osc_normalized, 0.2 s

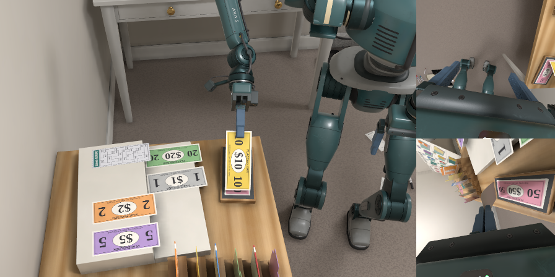R 341 -387 918, 85 14 -51, -50 -9 -86, 2. L 416 -17 1018, 0 0 -100, 0 -100 0, 110. Base. Camera 1140 -305 1809, -65 -13 -75, -20 98 0

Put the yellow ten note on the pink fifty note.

[-0.001, 0.003, -0.034, 0.000, 0.000, 0.000, 1.00, 0.000, 0.000, 0.000, 0.000, 0.000, 0.000, -1.00, 0.000, 0.000, 0.000]
